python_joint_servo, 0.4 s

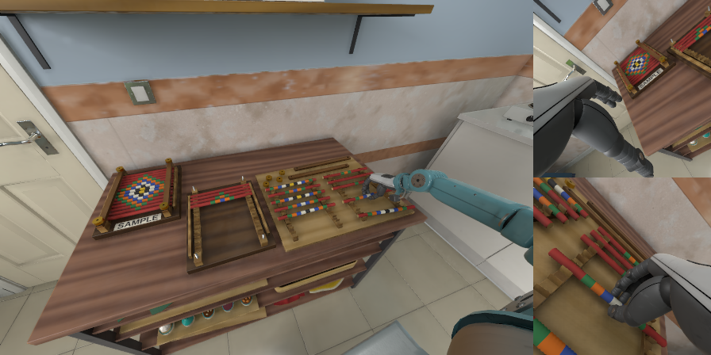R joints 5 71 -10 74 86 -29 -15, 474 -601 836, 14 -1 -99, 99 -8 14, 11, tips 15 34 124, 24 60 125, 6 60 125. L joints 127 93 -94 142 81 -83 50, 367 337 1105, 0 0 -100, -100 0 0, 96, tips 15 12 123, 21 -106 124, 4 -106 125. Torso joints 306. Base. Head -22 41. Camera 147 -31 1370, 70 -28 -65, -37 -93 0
right.servo_j([0.091, 1.240, -0.178, 1.296, 1.497, -0.512, -0.267])
right.gripper.move(0.011)
right.move_thumb(0.015, 0.034, 0.124)
right.move_index(0.024, 0.060, 0.125)
right.move_middle(0.006, 0.060, 0.125)
left.servo_j([2.218, 1.617, -1.640, 2.474, 1.421, -1.446, 0.866])
left.gripper.move(0.096)
left.move_thumb(0.015, 0.012, 0.123)
left.move_index(0.021, -0.106, 0.124)
left.move_middle(0.004, -0.106, 0.125)
torso.move(0.306)
base.move(0.000, 0.000, 0.000)
head.move(-0.379, 0.713)

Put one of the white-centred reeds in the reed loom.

right.servo_j([0.067, 1.269, -0.163, 1.322, 1.500, -0.513, -0.238])
right.gripper.move(0.000)
right.move_thumb(0.020, 0.069, 0.106)
right.move_index(0.020, 0.041, 0.117)
right.move_middle(0.005, 0.044, 0.116)
head.move(-0.377, 0.712)
